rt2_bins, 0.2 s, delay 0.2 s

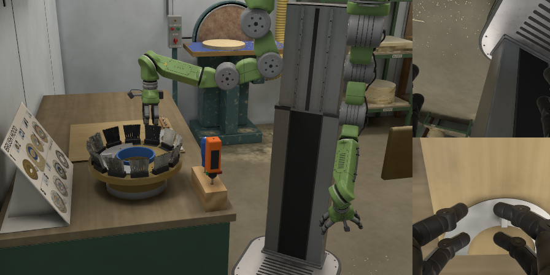R 243 -572 948, 2 -2 -100, -77 -64 -1, 26, tips 19 -21 147, 18 21 147, -18 21 146, -18 -21 147. L 88 215 595, -53 0 -85, 36 -90 -23, 126, tips 18 74 147, 18 -74 147, -18 -74 147, -18 74 147. Base. Camera 1703 363 1577, -84 -39 -37, -43 90 2

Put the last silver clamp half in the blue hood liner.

0 120 127 121 129 128 128 203 128 128 128 128 128 128 128 128 128 128 128 128 128 128 128 128 128 128 0 128 128 128 128 128 128 128 128 128 128 128 128 128 128 128
